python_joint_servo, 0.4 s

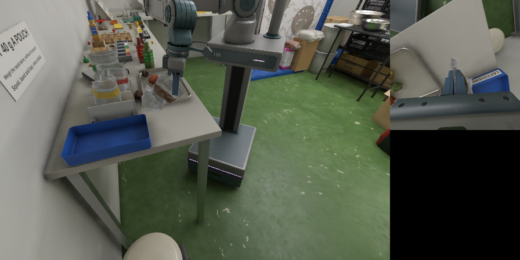R joints 62 90 91 112 82 -91 -62, 551 -92 931, 11 -9 -99, 92 38 7, 2. Torso joints 598. Base. Camera 1029 191 1236, -69 -30 -66, -40 92 0
arm.servo_j([1.077, 1.571, 1.581, 1.957, 1.428, -1.580, -1.082])
arm.gripper.move(0.002)
torso.move(0.598)
base.move(0.000, 0.000, 0.000)

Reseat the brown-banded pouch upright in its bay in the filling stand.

arm.servo_j([1.045, 1.565, 1.577, 1.935, 1.429, -1.619, -0.773])
arm.gripper.move(0.004)
